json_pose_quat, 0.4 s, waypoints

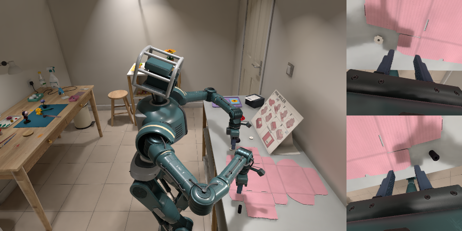R 429 -181 91, 0 10 -100, 0 -100 -10, 45. L 428 151 89, 0 -10 -99, 0 -99 10, 45. Base. Camera 277 -982 935, -16 86 -49, 99 15 -5
{"right": {"position": [0.429, -0.181, 0.091], "rotation": [0.049, -0.999, -0.002, 0.002], "gripper": 0.045}, "left": {"position": [0.428, 0.151, 0.089], "rotation": [0.051, 0.999, -0.002, -0.002], "gripper": 0.045}, "base": [0.000, 0.000, 0.000]}

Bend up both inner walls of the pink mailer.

{"right": {"position": [0.491, -0.202, 0.084], "rotation": [0.049, -0.999, -0.006, 0.002], "gripper": 0.097}, "left": {"position": [0.488, 0.174, 0.083], "rotation": [0.051, 0.999, 0.002, -0.002], "gripper": 0.096}}
